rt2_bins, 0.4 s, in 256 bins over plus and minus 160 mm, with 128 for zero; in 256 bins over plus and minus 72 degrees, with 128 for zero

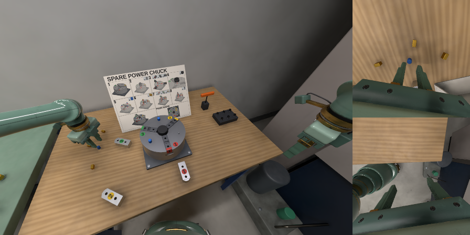R 349 -384 197, 0 0 -100, 52 -86 0, 80. L 452 388 47, -1 -1 -100, 99 -17 -1, 28. Base. Camera 153 1 537, 69 1 -72, 1 -100 0

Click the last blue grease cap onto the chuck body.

0 128 128 128 128 128 128 70 126 132 126 128 128 128 191 128 128 128
